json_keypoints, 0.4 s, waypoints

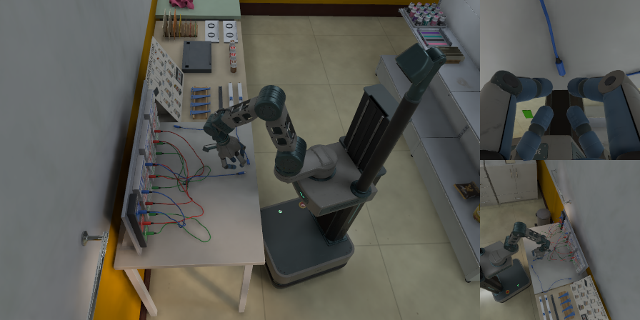R 387 -153 896, -37 12 -92, -84 -47 28, 32, tips 0 -26 157, 26 0 157, 0 26 158, -26 0 157. Base. Camera 752 764 2189, -23 -57 -79, -94 33 4
{"arm": {"points": [431.1, -167.5, 1006.0, 408.6, -140.5, 888.3, 364.6, -165.0, 902.8], "thumb": [0.0, -25.6, 157.5], "index": [25.9, 0.0, 157.4], "middle": [0.0, 25.8, 157.6], "ring": [-25.5, 0.0, 157.3]}, "base": [0.0, 0.0, 0.000]}

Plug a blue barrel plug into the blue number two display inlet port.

{"arm": {"points": [440.6, -154.7, 921.0, 384.2, -131.9, 814.3, 352.0, -166.6, 836.7], "thumb": [0.0, -25.9, 157.3], "index": [26.1, 0.0, 157.6], "middle": [0.0, 26.1, 157.5], "ring": [-25.6, 0.0, 157.6]}}
